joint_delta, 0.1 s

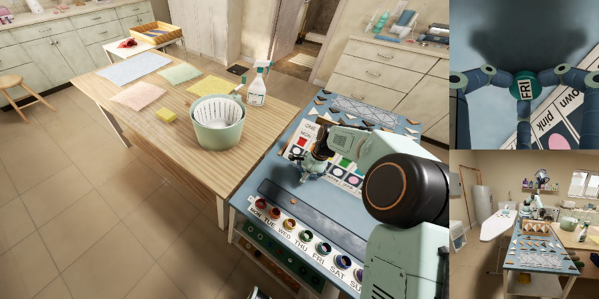R joints -20 46 71 -4 53 24, 556 208 12, -1 0 -100, 100 -4 -1, 33, tips 0 -23 132, 22 12 132, -22 12 132. Torso joints 202. Base. Camera 38 256 665, 51 38 -77, 60 -80 0

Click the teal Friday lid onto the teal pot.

R503445561500494448486t500512493i483492490m517491490 B500500500
